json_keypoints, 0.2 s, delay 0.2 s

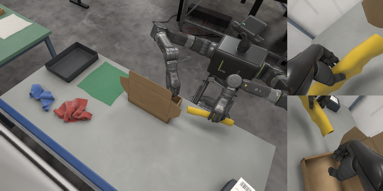R 494 -217 1005, 0 -1 -100, 71 70 0, 25, tips 15 27 124, 21 67 125, 4 67 125, -13 67 121, -28 69 109. L 520 35 992, 12 1 -99, -99 -8 -12, 25, tips 22 -18 126, 24 -59 127, 3 -57 128, -13 -55 121, -28 -49 110. Base. Camera 1172 -6 1883, -51 -31 -80, -55 83 3
{"right": {"points": [494.1, -216.1, 1125.0, 478.3, -232.7, 1005.1, 510.4, -200.8, 1004.9], "thumb": [15.0, 26.8, 124.1], "index": [20.8, 66.9, 125.5], "middle": [4.1, 67.1, 125.2], "ring": [-12.8, 67.3, 121.4], "little": [-27.7, 69.1, 109.0]}, "left": {"points": [505.3, 33.8, 1110.8, 497.7, 33.0, 988.9, 542.3, 36.6, 994.5], "thumb": [21.7, -17.9, 125.9], "index": [24.0, -59.1, 127.4], "middle": [2.8, -56.9, 127.8], "ring": [-12.8, -55.3, 121.1], "little": [-27.8, -49.3, 109.5]}, "base": [0.0, 0.0, 0.000]}

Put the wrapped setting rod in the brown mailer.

{"right": {"points": [493.4, -221.2, 1124.2, 477.5, -237.6, 1004.2, 509.9, -205.4, 1004.2], "thumb": [14.9, 26.3, 124.1], "index": [20.9, 67.3, 125.6], "middle": [3.9, 67.9, 125.8], "ring": [-12.7, 67.2, 121.1], "little": [-28.0, 69.7, 109.4]}, "left": {"points": [504.9, 27.4, 1112.7, 504.7, 27.8, 991.8, 534.3, 30.2, 995.4], "thumb": [19.8, -64.2, 109.6], "index": [19.0, -33.7, 116.5], "middle": [4.7, -41.9, 119.8], "ring": [-12.4, -52.1, 119.5], "little": [-27.7, -49.2, 109.5]}, "base": [-1.8, -83.8, -0.003]}
